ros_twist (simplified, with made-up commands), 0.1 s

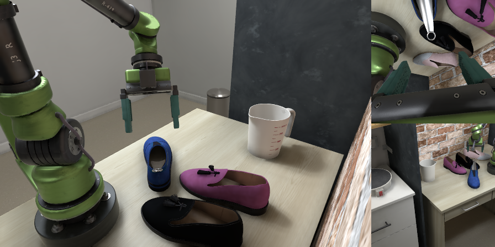R 178 -78 938, -32 -37 -87, 76 -65 -1, 94. Camera -88 -424 1176, 64 60 -48, 67 -74 -3

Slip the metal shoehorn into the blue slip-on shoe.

finished: true
